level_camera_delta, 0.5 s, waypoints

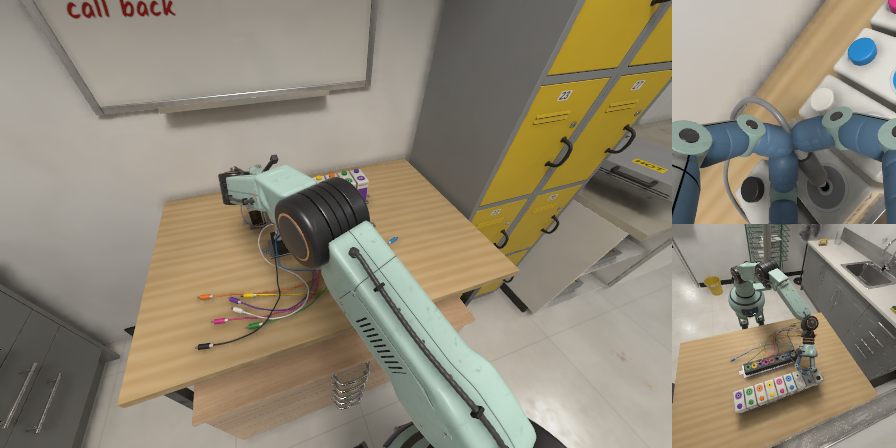R -231 487 711, 3 50 86, 33 81 -48, 2, tips 0 -2 133, 11 8 133, -10 5 132. Base. Camera 647, 0 70 72, 100 0 0

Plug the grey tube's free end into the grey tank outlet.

R499501498500500500498t500503498i496496497m502499499 B500500500
